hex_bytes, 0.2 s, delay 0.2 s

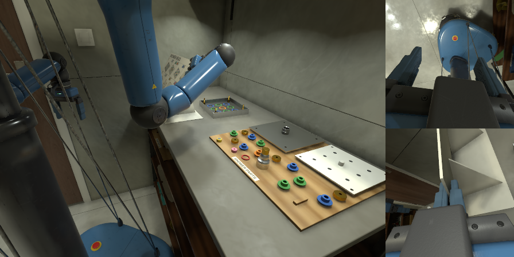R -16 166 826, -54 44 72, 81 50 30, 7. L -527 331 752, 0 100 0, 100 0 -9, 94. Base. Camera 377, 1 46 89, 100 -1 0

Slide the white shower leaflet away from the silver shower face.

8077FC81B800800800FEB800800800800800800000800800800
